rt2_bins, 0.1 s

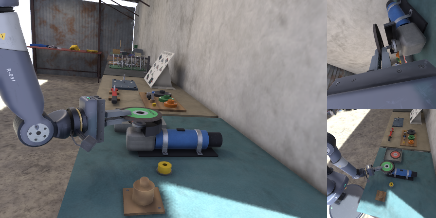R 486 307 122, 81 58 0, 0 -1 -100, 6. Camera 532 -298 320, 9 96 -27, 99 -6 10

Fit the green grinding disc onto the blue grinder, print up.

0 128 131 127 129 128 128 255
